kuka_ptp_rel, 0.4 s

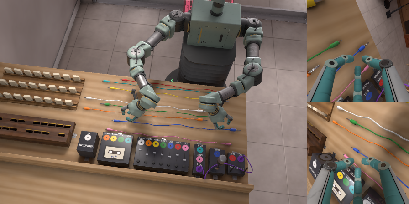R joints 95 36 -90 65 120 -142 -9, 609 -421 98, -3 -53 -85, 3 85 -53, 22, tips 0 -19 147, 16 10 147, -16 9 147. L joints 99 1 -103 59 143 -143 22, 581 101 76, -1 53 -85, -1 85 53, 24, tips 0 20 147, 17 -10 147, -17 -10 147. Torso joints 226. Base. Camera 1315 -212 1511, -49 -5 -87, -12 99 1

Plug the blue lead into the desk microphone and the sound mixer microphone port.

R: PTP_REL {A1 -0.98, A2 0.57, A3 0.26, A4 1.25, A5 -1.41, A6 1.40, A7 0.19}
R: GRIP(22.0)
L: PTP_REL {A1 -0.03, A2 0.32, A3 0.43, A4 0.85, A5 -0.67, A6 0.36, A7 -0.07}
L: GRIP(23.8)
